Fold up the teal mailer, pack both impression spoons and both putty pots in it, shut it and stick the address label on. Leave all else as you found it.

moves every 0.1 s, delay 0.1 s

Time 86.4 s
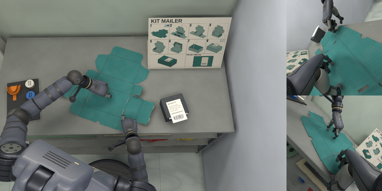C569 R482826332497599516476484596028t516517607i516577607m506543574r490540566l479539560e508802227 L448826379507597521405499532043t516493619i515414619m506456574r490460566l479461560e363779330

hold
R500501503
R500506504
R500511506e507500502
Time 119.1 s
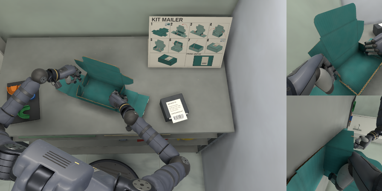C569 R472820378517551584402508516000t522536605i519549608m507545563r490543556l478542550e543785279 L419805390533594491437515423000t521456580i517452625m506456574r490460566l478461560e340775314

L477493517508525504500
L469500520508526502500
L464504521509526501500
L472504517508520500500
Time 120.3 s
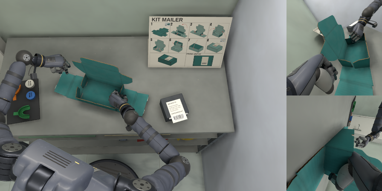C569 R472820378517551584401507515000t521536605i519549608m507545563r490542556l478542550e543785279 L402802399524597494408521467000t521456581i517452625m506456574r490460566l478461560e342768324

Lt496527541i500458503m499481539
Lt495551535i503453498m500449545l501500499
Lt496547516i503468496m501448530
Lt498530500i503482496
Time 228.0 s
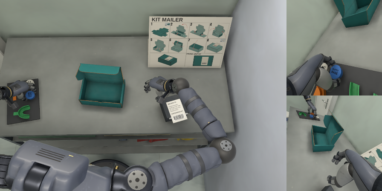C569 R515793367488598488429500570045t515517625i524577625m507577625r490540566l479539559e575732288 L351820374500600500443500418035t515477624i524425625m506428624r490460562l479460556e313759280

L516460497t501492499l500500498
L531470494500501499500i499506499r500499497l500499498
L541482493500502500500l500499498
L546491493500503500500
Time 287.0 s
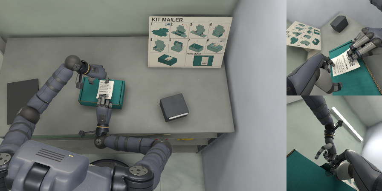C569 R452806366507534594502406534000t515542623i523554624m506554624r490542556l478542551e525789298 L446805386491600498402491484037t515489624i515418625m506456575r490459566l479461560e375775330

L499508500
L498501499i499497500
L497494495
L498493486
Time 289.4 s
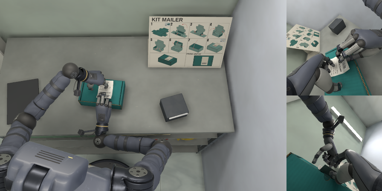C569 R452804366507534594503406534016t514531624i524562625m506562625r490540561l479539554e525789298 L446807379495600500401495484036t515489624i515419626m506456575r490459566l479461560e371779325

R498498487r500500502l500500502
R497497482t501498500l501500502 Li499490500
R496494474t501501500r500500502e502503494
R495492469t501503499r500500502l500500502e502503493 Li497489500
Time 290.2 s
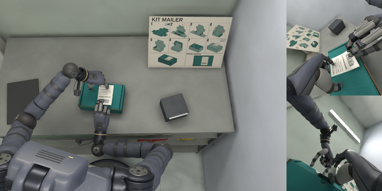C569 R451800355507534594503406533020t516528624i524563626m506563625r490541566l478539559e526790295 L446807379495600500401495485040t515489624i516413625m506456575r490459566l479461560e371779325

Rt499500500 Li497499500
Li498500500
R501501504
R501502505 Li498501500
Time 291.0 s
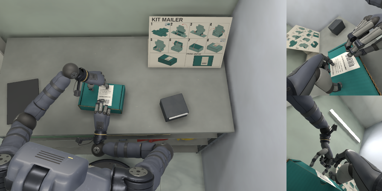C569 R452800356507534594503406534018t515530624i524563626m506563625r490541566l479539559e526790295 L446807379496600500401496485039t515489624i515414625m506456575r490459566l479461560e371779325

hold
R503499496499499500500 L497512503i499504501
R514494480497498499500 L498507502499500505500
R528490472493496499500 L500500500499501505500i499505500
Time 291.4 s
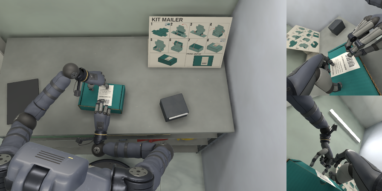C569 R452800355507534594503406534018t515530624i524563626m506563625r490541566l479539559e527790295 L446807379496600500401496485039t515489624i514414626m506456575r490459566l479461560e371779325

R542488480488492499500e557472487 L499493495
R551488493483488499500e570452489 L498489486i500505500
R554488500480487498500e574437484 L497491475i501500500
R554488502480486498500e569426475 L497497471
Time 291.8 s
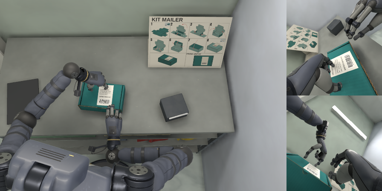C569 R468796347497550587496413550018t515530624i524563626m506563625r490541566l479539559e550779289 L446804376492600499401492486036t515489624i513419626m506456575r490459566l479461560e370779326

R553488503480486498500 L497502479i501498499
R545490502482488499500 L498507490
R525494501490494500500 L499512497i501499500
L500513500
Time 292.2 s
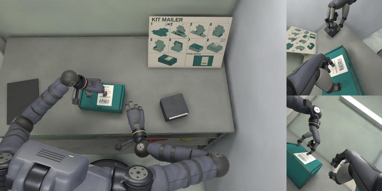C569 R488792347485571569483429569018t515530624i524563626m506563625r490541566l479539559e575747275 L445804367491600499401491486037t515489624i515418625m506456575r490459566l479461560e367782322

L499510501
L499504500
L498497498i499499500
R501501501 L498492492
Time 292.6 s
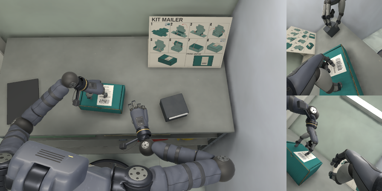C569 R491792346483574565481433572018t515530624i524563626m506563625r490541566l479539559e576744273 L445807367492600499401492486037t515489624i515418625m506456575r490459566l479461560e367783321

L498492482
L497499477
L498507485
L499511496
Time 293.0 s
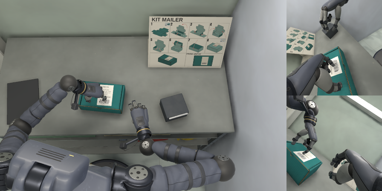C569 R491792347483574565481433572018t515530624i524563626m506563625r490541566l479539559e576745273 L444805361491600499401491486037t515489624i515417625m506456575r490459566l479461560e364784318

L500510501
L500506501
L499506500
hold
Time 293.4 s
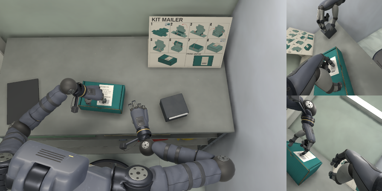C569 R491792346483574565481433572018t515530624i524563626m506563625r490541566l479539559e576744273 L444807359492600499401492486036t515489624i515419625m506456575r490459566l479461560e364785317

hold
Li501498501
Li501497501
R500500500
R499499498
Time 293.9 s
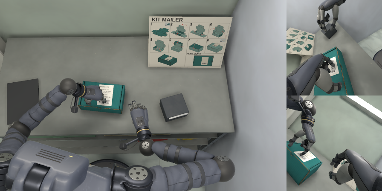C569 R491792346483574565481433572018t515530624i524563626m506563625r490541566l479539559e576745273 L444807359493600499401493486036t515489624i515419625m506456575r490459566l479461560e363785317

R499499498
Li500496500
hold
hold
L499496500
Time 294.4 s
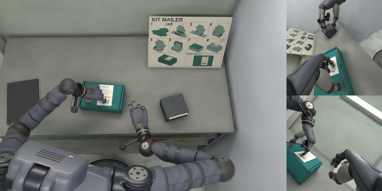C569 R491791346483574565481433572018t515530624i524563626m506563625r490541566l479539559e576745273 L444807359493600499401493486037t515489624i515418625m506456575r490459566l479461560e363785316

L497487501499499502500
L484481503500495500500i500499500
L467482504501491498500i500502500
R499499499 L458483505501489497500e470497485
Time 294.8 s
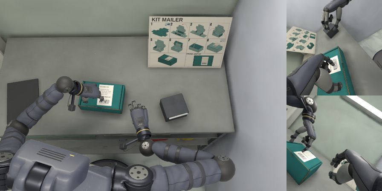C569 R491792346483574565481433572018t515530624i524563626m506563625r490541566l479539559e576745273 L439802360492600499402492481038t515489624i515415625m506456575r490459566l479461560e361784317

L457484505501488497500e471497484
L459484505501488498500e471494485
L460484506500489498500e472492485
L460484506500489497500
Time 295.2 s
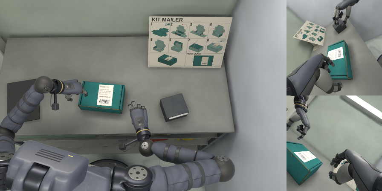C569 R491791346483574565481433572018t515530624i524563626m506563625r490541566l479539559e576744273 L421795362497600500407497464038t515489624i515417625m506456575r490459566l479461560e348782311

L462486505501489498500
L476491503501493499500
L492497501
hold
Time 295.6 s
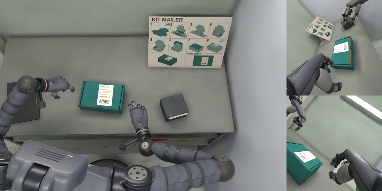C569 R491791346483574565481433572018t515530624i524563626m506563625r490541566l479539559e576744273 L408790364500600500412500453038t515489624i515417625m506456575r490459566l479461560e338779305

hold
hold
hold
hold
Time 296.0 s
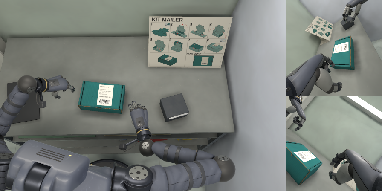C569 R491791346483574565481433572018t515530624i524563626m506563625r490541566l479539559e576744273 L409790364500600500412500453038t515489624i515417625m506456575r490459566l479461560e338778305

hold
hold
hold
hold
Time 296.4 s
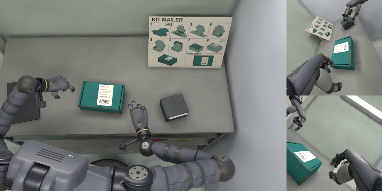C569 R491791346483574565481433572018t515530624i524563626m506563625r490541566l479539559e576744273 L409790364500600500412500453038t515489624i515417625m506456575r490459566l479461560e338778305

hold
hold
hold
hold
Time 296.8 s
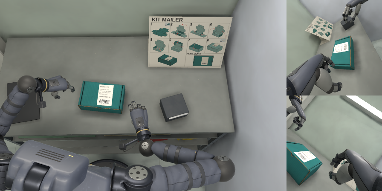C569 R491791346483574565481433572018t515530624i524563626m506563625r490541566l479539559e576744273 L409790364500600500412500453038t515489624i515417625m506456575r490459566l479461560e338778305

hold
hold
hold
hold
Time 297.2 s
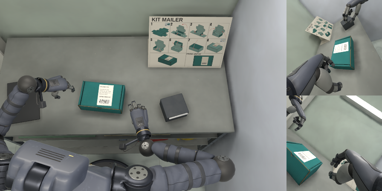C569 R491791346483574565481433572018t515530624i524563626m506563625r490541566l479539559e576744273 L409790364500600500412500453038t515489624i515417625m506456575r490459566l479461560e338778305

done
